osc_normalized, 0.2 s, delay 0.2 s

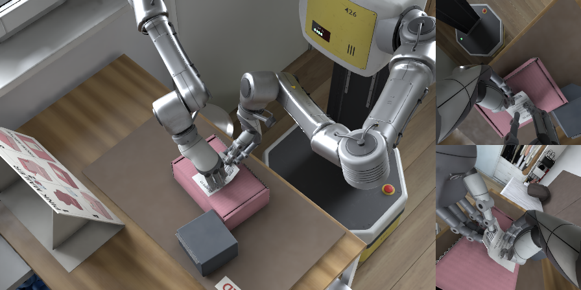R 607 -2 106, -7 1 -100, 9 100 1, 20, tips 16 33 134, 25 68 135, 7 68 135, -12 69 131. L 548 4 120, 82 -9 -56, 56 -6 83, 0, tips 18 -46 134, 25 -58 136, 7 -59 135, -11 -53 132. Base. Camera 1228 713 1591, -39 -43 -82, -70 71 -4

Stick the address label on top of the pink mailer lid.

[0.000, 0.000, 0.000, 0.000, 0.000, 0.000, 0.61, 0.000, 0.000, 0.000, 0.000, 0.000, 0.000, 0.000, 0.000, 0.000, 0.000, 0.000, 0.000, 0.000, 0.000, 0.000, 0.000, 0.000, 0.000, 1.00, 0.003, 0.017, 0.004, -0.002, -0.011, 0.004, 0.000, -0.017, 0.004, 0.000, -0.007, 0.000, 0.000, 0.000, 0.000]
